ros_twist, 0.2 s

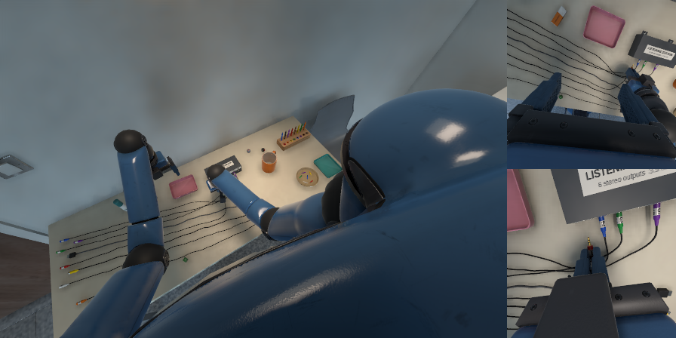R 549 -150 49, 23 -2 -97, -10 -99 -1, 8. L 579 32 287, 4 -4 -100, 0 -100 4, 94. Base. Camera 88 -39 940, 44 -30 -85, -57 -82 0

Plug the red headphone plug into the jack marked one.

right_twist: {linear: {x: 0.059, y: 0.000, z: -0.057}, angular: {x: 0.00, y: 0.08, z: 0.13}}
right_gripper: {position: 0.000}
left_twist: {linear: {x: 0.000, y: 0.000, z: 0.000}, angular: {x: 0.00, y: 0.00, z: 0.00}}
left_gripper: {position: 0.094}
cmd_vel: {linear: {x: 0.000, y: 0.000}, angular: {z: 0.00}}
